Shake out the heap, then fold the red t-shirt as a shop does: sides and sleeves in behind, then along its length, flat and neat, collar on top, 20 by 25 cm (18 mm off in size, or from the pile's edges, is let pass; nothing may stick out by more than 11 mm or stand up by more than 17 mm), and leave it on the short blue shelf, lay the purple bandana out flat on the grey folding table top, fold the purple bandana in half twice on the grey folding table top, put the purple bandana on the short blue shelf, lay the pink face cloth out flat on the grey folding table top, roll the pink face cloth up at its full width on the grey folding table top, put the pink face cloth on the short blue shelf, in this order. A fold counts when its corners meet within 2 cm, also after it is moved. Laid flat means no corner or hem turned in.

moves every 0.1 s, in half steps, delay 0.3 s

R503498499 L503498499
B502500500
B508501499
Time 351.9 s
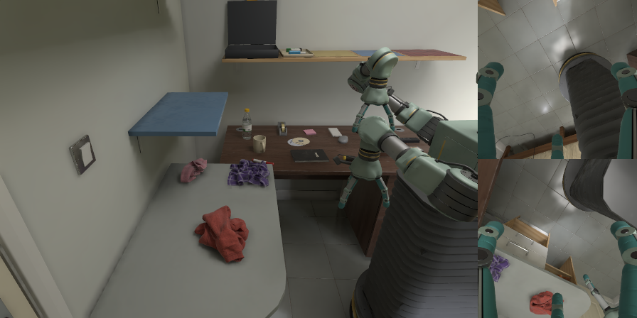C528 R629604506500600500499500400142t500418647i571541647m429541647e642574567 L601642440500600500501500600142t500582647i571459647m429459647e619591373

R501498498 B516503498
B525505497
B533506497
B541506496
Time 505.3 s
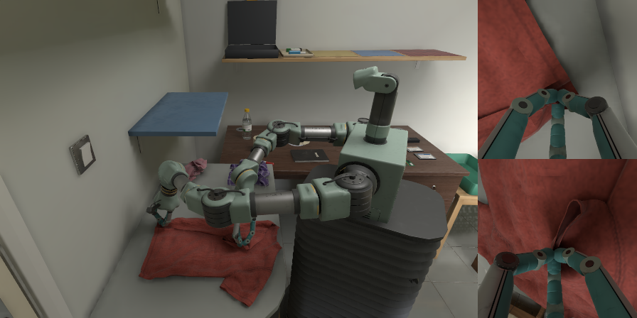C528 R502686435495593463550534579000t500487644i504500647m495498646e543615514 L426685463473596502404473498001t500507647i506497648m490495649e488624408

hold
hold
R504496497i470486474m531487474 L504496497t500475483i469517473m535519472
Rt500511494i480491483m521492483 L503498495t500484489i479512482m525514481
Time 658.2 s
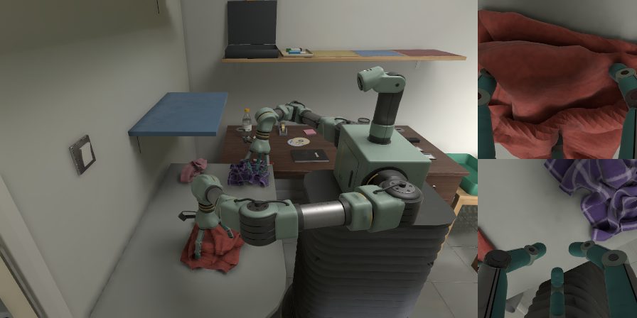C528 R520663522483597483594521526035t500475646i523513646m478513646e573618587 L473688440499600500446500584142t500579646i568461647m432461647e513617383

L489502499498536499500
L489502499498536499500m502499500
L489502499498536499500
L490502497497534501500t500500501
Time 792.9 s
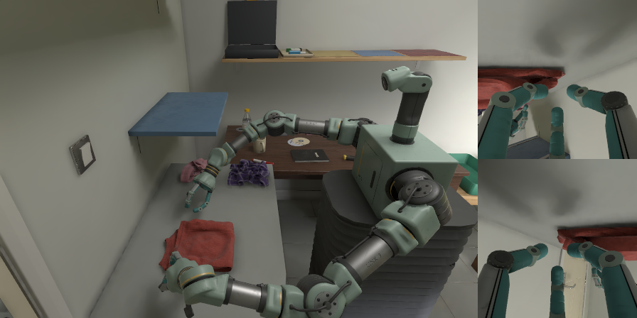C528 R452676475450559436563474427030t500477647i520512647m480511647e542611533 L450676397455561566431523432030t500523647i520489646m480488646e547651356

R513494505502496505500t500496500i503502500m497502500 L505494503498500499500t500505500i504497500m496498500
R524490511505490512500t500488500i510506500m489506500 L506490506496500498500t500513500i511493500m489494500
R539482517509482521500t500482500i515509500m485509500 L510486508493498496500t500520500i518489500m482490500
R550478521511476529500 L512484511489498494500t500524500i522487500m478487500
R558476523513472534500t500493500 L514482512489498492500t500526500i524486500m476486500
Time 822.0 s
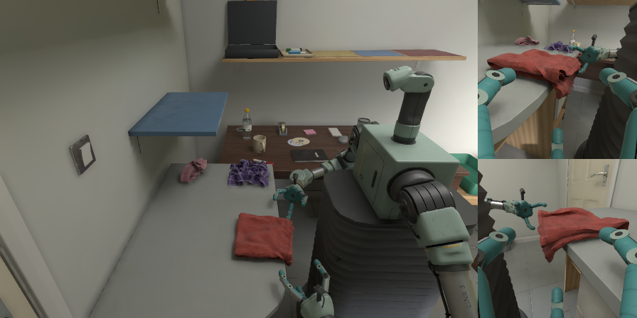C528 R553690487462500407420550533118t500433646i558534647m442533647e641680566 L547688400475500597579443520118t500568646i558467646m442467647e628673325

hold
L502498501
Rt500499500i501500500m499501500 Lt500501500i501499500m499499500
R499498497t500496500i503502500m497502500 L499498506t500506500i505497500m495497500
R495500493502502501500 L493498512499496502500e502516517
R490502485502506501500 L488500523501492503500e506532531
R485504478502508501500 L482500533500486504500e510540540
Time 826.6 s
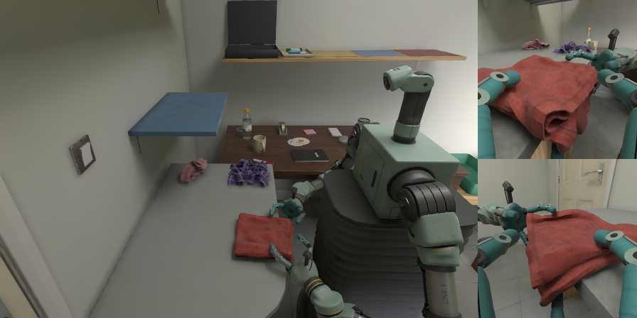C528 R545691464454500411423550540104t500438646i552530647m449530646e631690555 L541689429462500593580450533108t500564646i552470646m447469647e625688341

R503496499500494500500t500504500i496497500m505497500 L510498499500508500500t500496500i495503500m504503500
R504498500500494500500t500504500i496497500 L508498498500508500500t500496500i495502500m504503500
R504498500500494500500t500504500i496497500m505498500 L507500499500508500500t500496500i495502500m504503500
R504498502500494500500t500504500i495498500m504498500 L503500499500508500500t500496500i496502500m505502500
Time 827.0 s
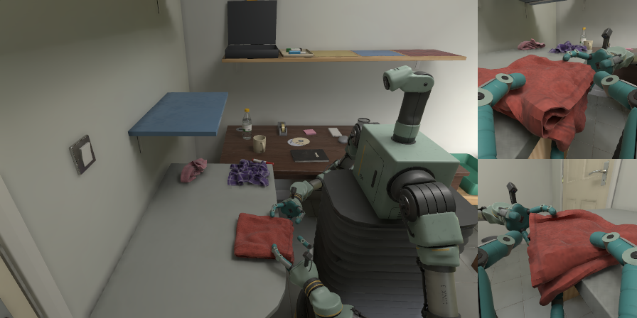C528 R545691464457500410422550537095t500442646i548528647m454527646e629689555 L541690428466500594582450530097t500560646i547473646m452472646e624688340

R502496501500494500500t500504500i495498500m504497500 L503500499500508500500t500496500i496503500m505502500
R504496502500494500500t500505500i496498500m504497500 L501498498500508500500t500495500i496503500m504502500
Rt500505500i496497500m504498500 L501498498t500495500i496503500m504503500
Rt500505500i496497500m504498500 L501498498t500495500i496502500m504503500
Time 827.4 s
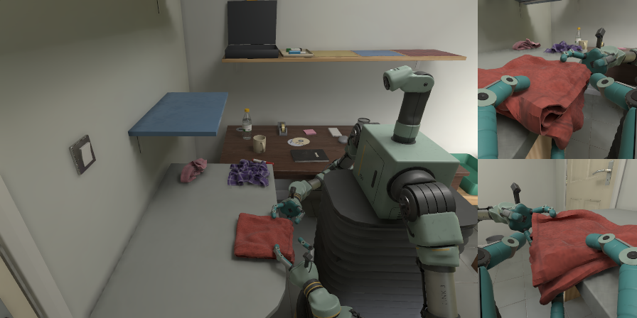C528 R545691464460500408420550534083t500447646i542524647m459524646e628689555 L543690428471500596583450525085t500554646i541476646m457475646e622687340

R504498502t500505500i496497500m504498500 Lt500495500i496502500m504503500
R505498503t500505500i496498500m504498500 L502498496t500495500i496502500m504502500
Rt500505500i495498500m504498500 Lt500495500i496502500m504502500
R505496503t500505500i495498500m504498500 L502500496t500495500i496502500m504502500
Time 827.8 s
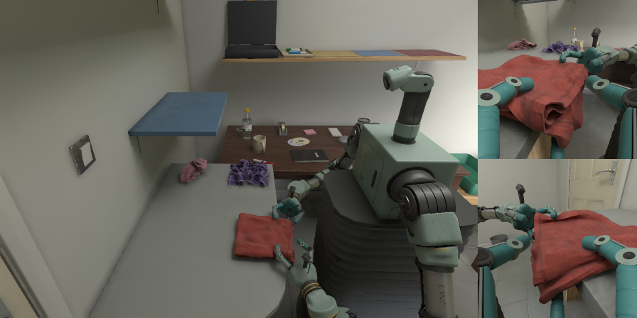C528 R546691464463500407420550532072t500453646i538521647m464521647e627689556 L543690428474500597584450522073t500548646i536479646m462478647e621687339

Rt500505500i495498500m504497500 Lt500496500i496502500m504502500
R504496502t500505500i496497500m504497500 L501500498t500496500i496502500m504502500
R504496502t500505500i496497500m504497500 Lt500496500i496502500m504503500
Rt500505500i496497500m504498500 L501498498t500496500i496503500m504503500
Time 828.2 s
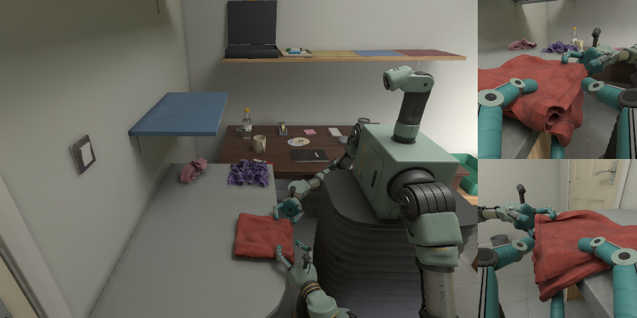C528 R546691464463500407420550532061t500459646i533519647m468519647e628688556 L543690427474500597584450522063t500542646i532481647m466480647e621687339

R504498502t500505500i495497500m504498500 Lt500496500i496503500m504503500
Rt500505500i495498500m504498500 L503498499t500496500i496503500m504502500
Rt500505500i495498500m504498500 Lt500496500i496502500m505502500
Rt500504500i495497500m504498500 Lt500496500i495502500m504502500
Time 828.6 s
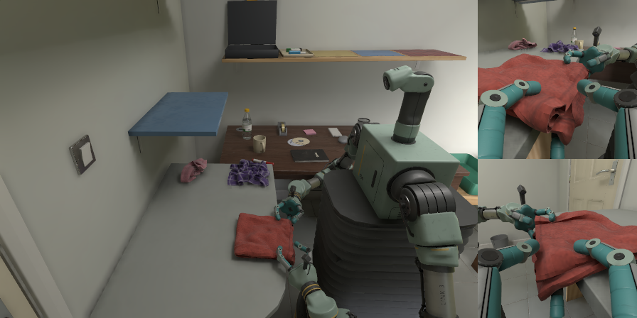C528 R546691464463500407420550532049t500466646i528516647m473515647e628688556 L543690427474500597584450522052t500537646i528484647m471483647e621687339

Rt500504500i495497500m504498500 Lt500496500i495502500m504502500
Rt500504500i495497500m504498500 Lt500496500i495502500m504503500
Rt500504500i495497500m504497500 Lt500496500i496503500m504503500
R503496499t500504500i495497499m504497500 L501498498501500498500t500496501i495503500m504503500
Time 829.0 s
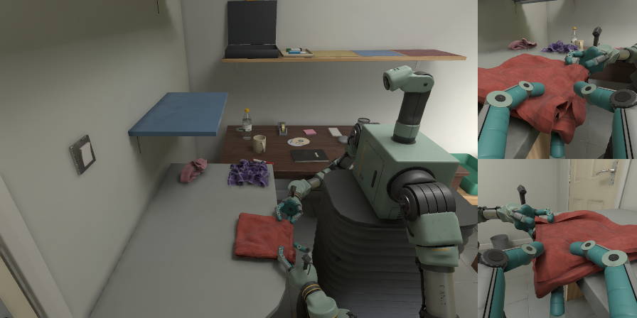C528 R547691465463500407420550532038t500472646i523513647m477513647e628688556 L543690427474500597584450522042t500532646i523487647m476486647e621687339

R504496500499500497500t500504500i494497499m505497500 L501498498501500494500t500496501i495503500m505502500
Rt500504501i495497500m505498500 L502498496502500492500t500495500i495503500m505502500
R505498503499500497500t500504500i495497500m505498500 L501498498502500492500t500494500i495503500m505502500
R505498503499500497500t500505500i495497500m505497500 L503498499501500494500t500494500i494503500m505503500
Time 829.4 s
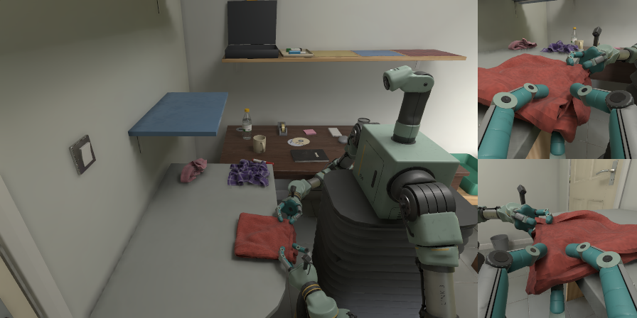C528 R547691465463500407420550532027t500477646i518510647m481510647e628688556 L543690427474500597584450522031t500527646i518490647m480489647e621687339

R505498503497500496500t500506499i494497499m505497499 L501500498501500494500t500495500i494503499m505503500
Rt500505500i494497499m506497499 L502498496501500494500t500494500i493503499m505503500
R504498502497500496500t500505500i493497499m506496499 L502498496504500493500t500494500i493503499m506503499
R502498501499500497500t500506500i493497499m506496499 L503498499504500493500t500494500i492503499m507504499
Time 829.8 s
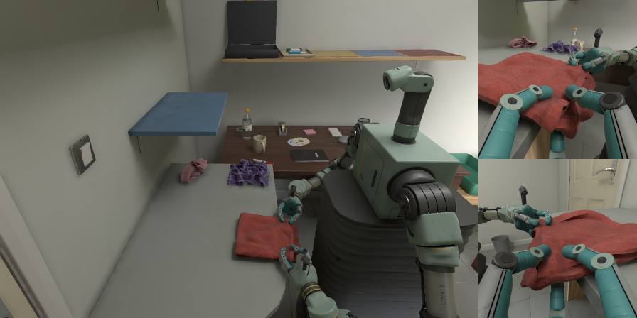C528 R547691465463500407420551532018t500481647i514508647m485508647e629688557 L543690427474500597582447522021t500521647i514492647m484491647e621687339

R502498501499500497500t500507499i492496498m503498498 L503498499502500492500t500494499i491504498m508504498
R502498501499500497500t500508499i496498498 L502498501501500494500t500493499i495501497m504502498
R502498501499500497500t500505497i492497496m508495496 L503498499501500494500t500493499
R502498501497500496500t500513492i481490488m521488488 L502498501502500492500t500493499i496500497
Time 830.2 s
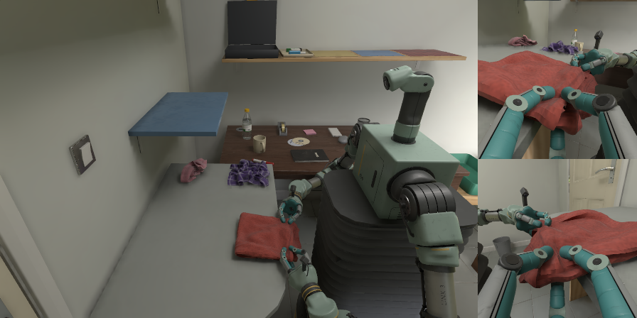C528 R547691465463500407422554531012t500486648i511505649m487507649e629688557 L543690426474500597579443521012t500514647i512495649m487493648e621686338

R502498501497500496500t500522486i471484478m531482479 L503498499502500492500t500492499
Rt500526484i467482472m534480473 L502498501502500492500t500492495i487505493m513508493
R502496501499500497500 Lt500483489i475512484m525516484
Rt500525484 L502498501502500496500t500476483i467516475m534522474
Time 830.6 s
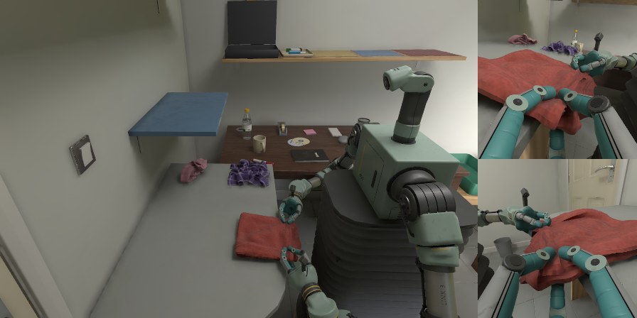C528 R548691465463500407423555531008t500489647i509504648m488508648e629688557 L543690426474500597577439521009t500510648i512496648m487491649e621686338

Lt500476484i469513476m533522473
R503498499
hold
hold
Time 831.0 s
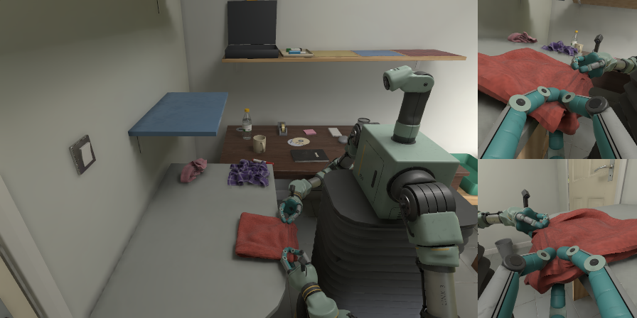C528 R547690465463500407424557531006t500490647i509503648m489508648e629688557 L543691426474500597574436520003t500507646i508501645m489491648e621686338

hold
R502498501
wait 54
R500488500498500492500 L501486498500500496500
R496474500497502485500 L501474498501500489500
R491456500494502474500 L498458499501500482500
R488446498491504466500 L496446500502500476500
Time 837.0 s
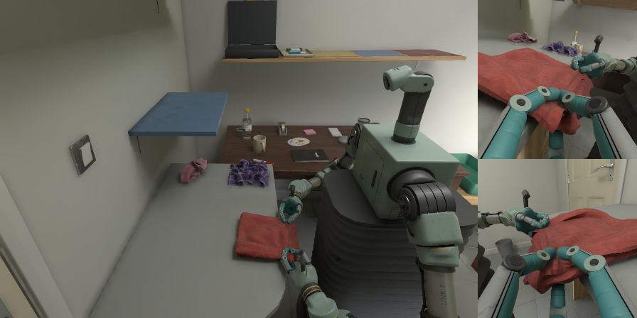C528 R548691465463500407424557531006t500490647i509503648m489508648e629688557 L543691426474500597574436520003t500507646i508501646m489491648e621686338

R485438499488504459500 L493438501502500471500
R482436499489504458500 L491434500504498468500
R479436500489504458500 L490434501504496463500
R479436500488504459500 L486434501506494460500
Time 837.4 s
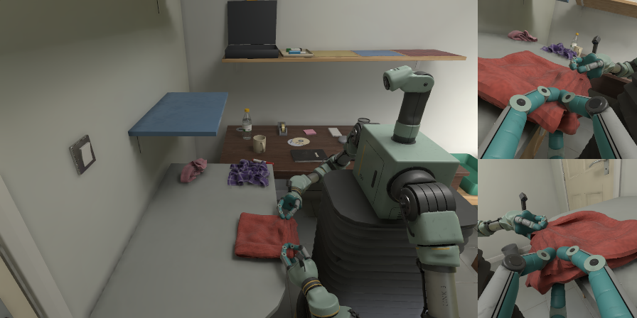C528 R546685465462502408432567530006t500490647i509503648m489508648e625684561 L542685426474502597568429519003t500507646i508501646m489491648e619683335

R481436501486506458500 L481436501507494458500
R478434502487506457500 L478436502507494458500
R478436502487506457500 L476438503505494457500
R475436500487506457500 L474438502505494457500
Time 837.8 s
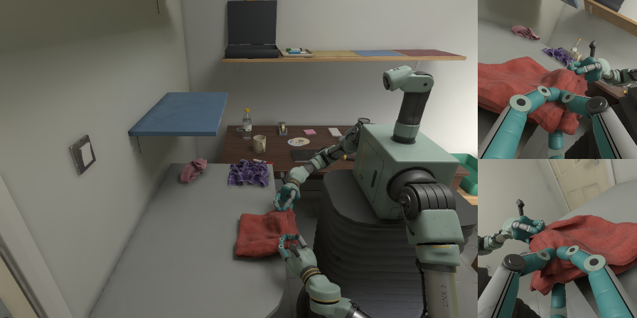C528 R542674465460506408453585526006t500490647i509502648m490508647e615676569 L540674426473506596549415519003t500507646i508501645m490490648e612677328

R474440502487508457500 L472440501506492455500
R471438503489510458500 L470440502508492456500
R469440503489510458500 L470440502508490456500
R467440502489510458500 L465440501507490458500
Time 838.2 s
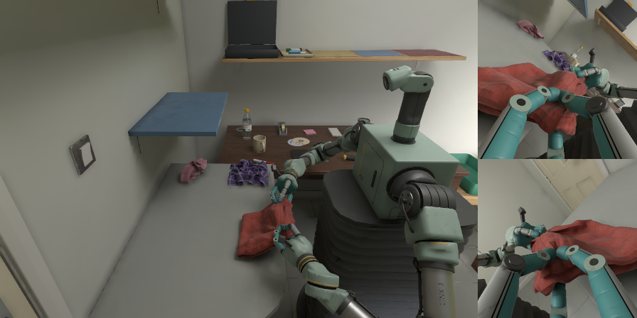C528 R538664465459509409476595520006t500490647i509502648m491509647e607670572 L535664427472510595526405517003t500506646i508501645m490490648e603668323

R464442503487510457500 L465440501507490458500
R464442503486510458500 L464442503508490456500
R464440503488510459500 L464438503508490456500
R464434503487510461500 L464434503507490458500
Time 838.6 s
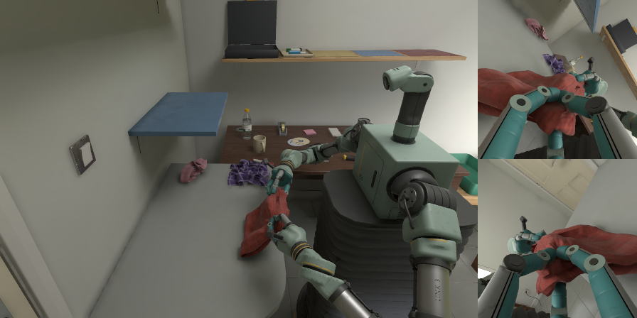C528 R532654466457514411501599515005t500490647i509502648m491509647e601671569 L529654427469513594501401514003t500506646i508501645m491490648e595661320

R462428502487512461500 L462428502509488459500
R462422502486512463500 L461424504508488461500
R464418503488514464500 L464418503509488462500
R469416503489512466500 L469416503508488465500
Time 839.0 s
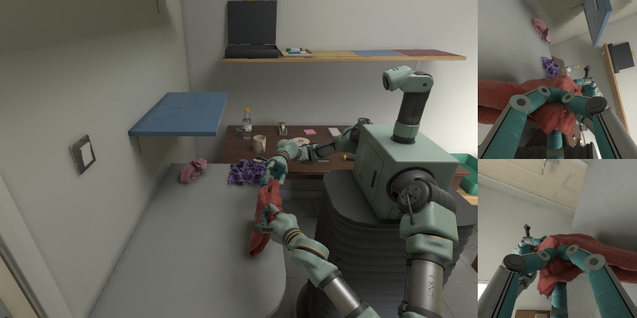C528 R525644466455517412525597506005t500490646i510501648m492509647e591669566 L523644428468517593476403510003t500506646i508501645m491489647e586655321

R476414503489510474500 L476414503508488473500
R483414502492508482500t500521486i469492476 L481414501506490481500
R487424502492506489500m525475476 L488424500504494489500
R492440502495506493500 L493440501504496493500
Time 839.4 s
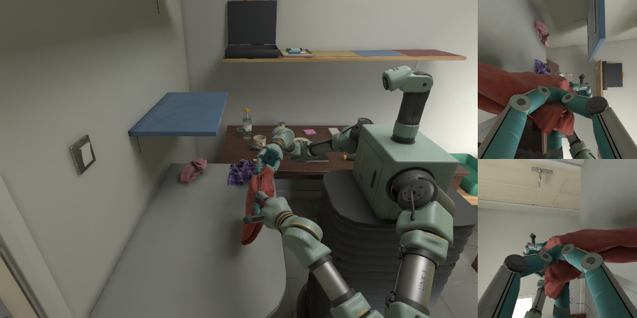C528 R519631466453521414545589497003t500493645i508495645m496512646e580663563 L516631428466520592455411503003t500506646i508501645m492489647e576649323

R496464503 L497462501
R502482501
hold
hold
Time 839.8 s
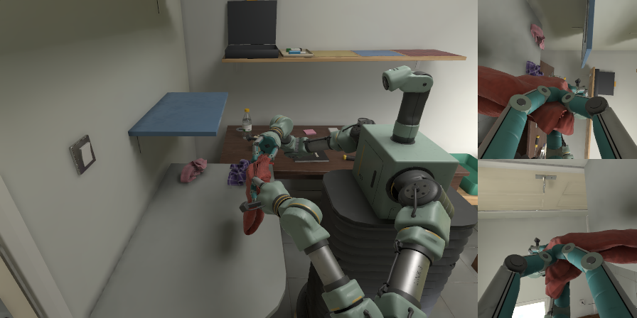C528 R517620467451521415551586492004t500493645i509495645m497512646e571656561 L514620428464521591449414499003t500506646i508501645m492488647e570643325

hold
hold
hold
hold
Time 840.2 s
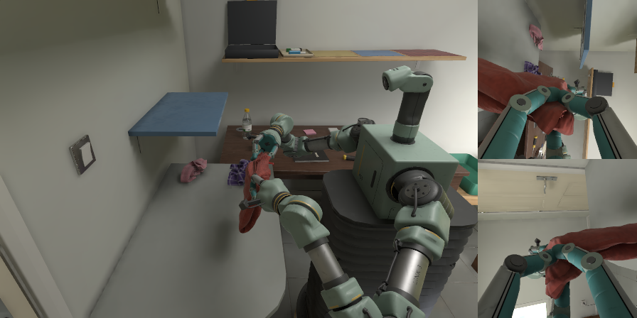C528 R516618467451521415552585491004t500493645i509495645m497512646e570654560 L514618428463521591448414498003t500506646i508501645m492488647e569642325

hold
hold
hold
hold
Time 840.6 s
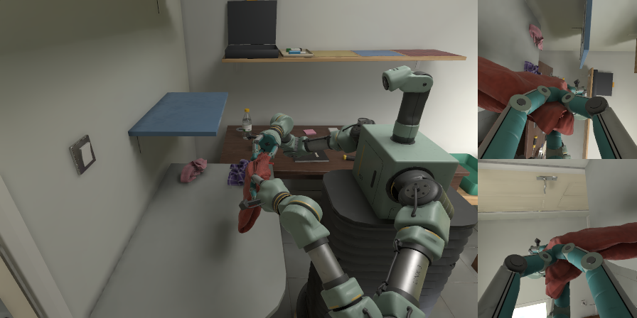C528 R516618467451521415552585491004t500493645i509495645m497512646e570654560 L514618428463520591448414498003t500506646i508501645m492488647e569643325

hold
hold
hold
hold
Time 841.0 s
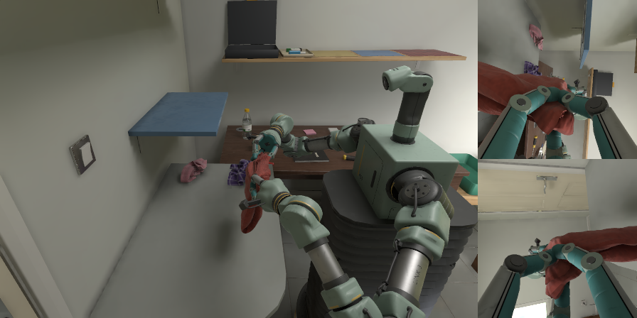C528 R516618467451521415552585491004t500493645i509495645m497512646e570655560 L514618428463520591448414498003t500506646i508501645m492488647e569643325

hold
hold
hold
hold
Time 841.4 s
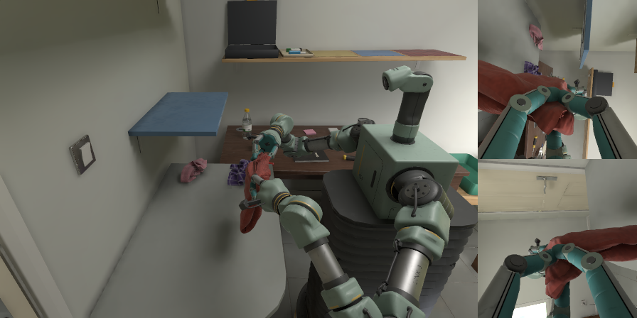C528 R516618467451521415552585491004t500493645i509495645m497512646e570655560 L514618428463520591448414498003t500506646i508501645m492488647e569643325

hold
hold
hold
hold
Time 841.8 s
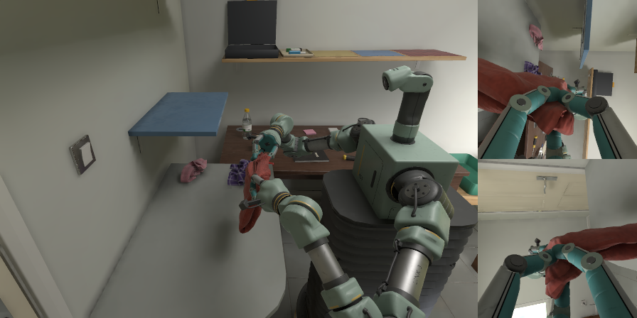C528 R516618467451521415552585491004t500493645i509495645m497512646e570655560 L514618428463520591448414498003t500506646i508501645m492488647e569643325

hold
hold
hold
R502496501
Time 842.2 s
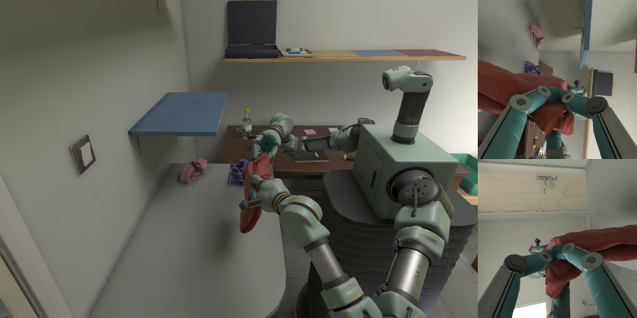C528 R516618467451521415552585491004t500493645i509495645m497512646e570654560 L514618428463520591448414498003t500506646i508501645m492488647e569643325

R502490501e501490503 L503492499e498492499
R502480501e501480503 L503482499e498482499
R504468502e503468504 L503468499e497468501
R504458502e502458501 L504456500e499460502
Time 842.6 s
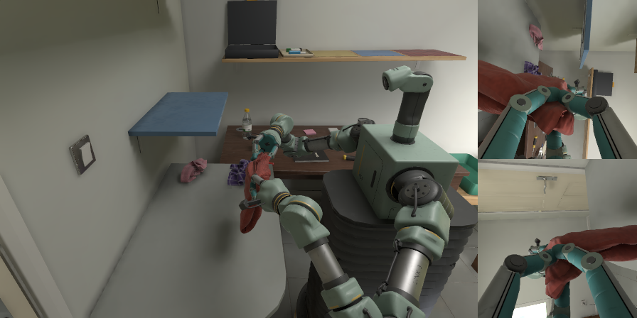C528 R516618467451521415552585491004t500493645i509495645m497512646e570654560 L514618428463520591448414498003t500506646i508501645m492488647e569643325

R504446502e500450500 L504446502e496450503
R504436502e496442498 L504436502e494444503
R504432502e494440499 L502432501e494442503
R502438501e496442498 L503436499e494444503
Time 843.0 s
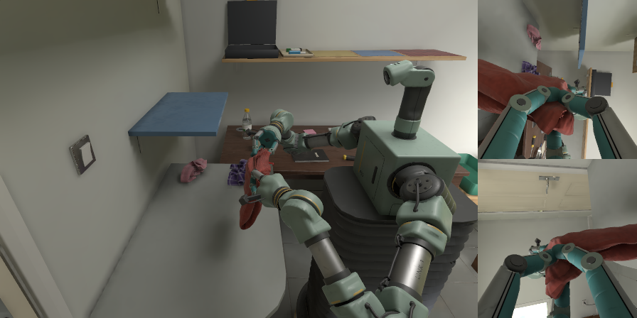C528 R516613467451521415552585491004t500493645i509495645m497512646e570650561 L514613428463520591448414498003t500506646i508501645m492488647e569638325

R502442501e498446499 L503442499e496448503
R502446501e500448500 L504446500e498448504
R504444502e500448500 L504444500e496448503
R504446502e500448500 L504446500e496450503
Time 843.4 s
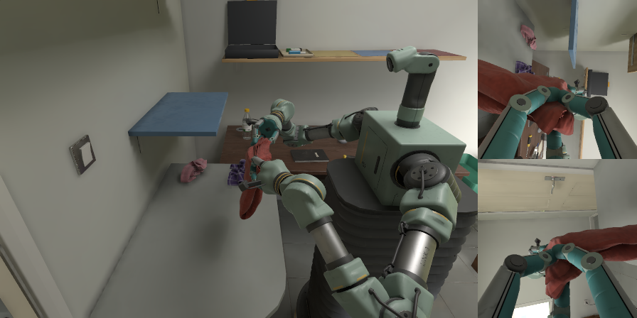C528 R516603467451521415552585491004t500493645i509495645m497512646e569640561 L514603428463520591448414498003t500506646i508501645m492488647e568628325

R504448502e500450500 L503448499e496450503
R504452502e501454498 L502452501e499454502
R502448501e501452498 L502448501e498452504
R502444501e501448498 L502444501e498448504
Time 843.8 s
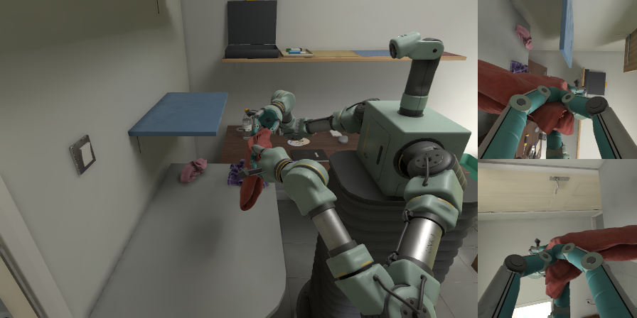C528 R516595467451521415552585491004t500493645i509495645m497512646e569631561 L514595428463521591448414499003t500506646i508501645m492488647e568619325

R502440501e501444498 L503440499e498444504
R504438502e498442499 L504438500e497442501
R504446500e501448498 L504446500e499448502
R504444500e500448500 L504444500e496448503
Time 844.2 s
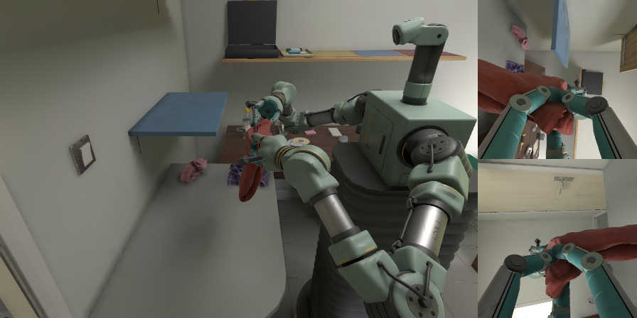C528 R516586467451521415552585491004t500493645i509495645m497512646e569622561 L514586428463520591448414498003t500506646i508501645m492488647e568611325

R504446502e501450498 L503446499e498450504
R504444502e500446500 L502444501e496446503
R504446502e500448500 L502446501e496448503
R502448501e500450500 L504448502e498450504
